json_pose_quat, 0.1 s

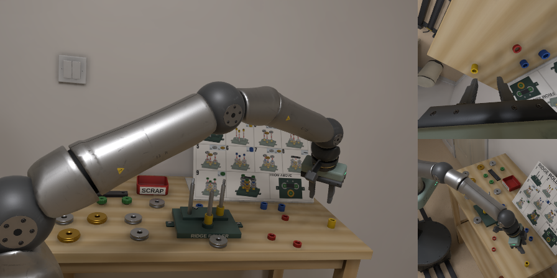R 790 -242 939, 43 3 -90, -7 100 0, 40. Base. Camera -213 -494 1319, 81 53 -25, 57 -81 12
{"arm": {"position": [0.790, -0.242, 0.939], "rotation": [0.219, -0.033, 0.975, 0.009], "gripper": 0.040}, "base": [0.000, 0.000, 0.000]}

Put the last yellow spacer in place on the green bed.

{"arm": {"position": [0.814, -0.268, 0.923], "rotation": [0.276, 0.013, 0.961, -0.003]}}
